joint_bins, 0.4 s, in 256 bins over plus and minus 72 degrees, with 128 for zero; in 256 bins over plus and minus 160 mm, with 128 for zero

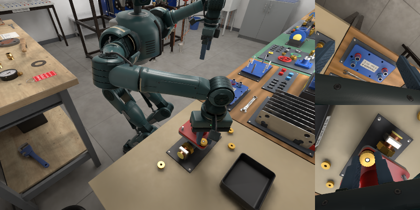R joints 114 58 -118 78 -76 86 80, 513 -415 900, 1 0 -100, -90 -44 -1, 25. L joints 115 17 -89 94 -65 97 -100, 395 10 1022, 0 0 -100, 0 100 0, 110. Torso joints 281. Base. Camera 507 -779 1354, -31 67 -67, 90 43 1

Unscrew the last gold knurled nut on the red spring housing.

126 129 132 128 126 130 37 0 128 128 128 128 128 128 128 255 127 128 128 128
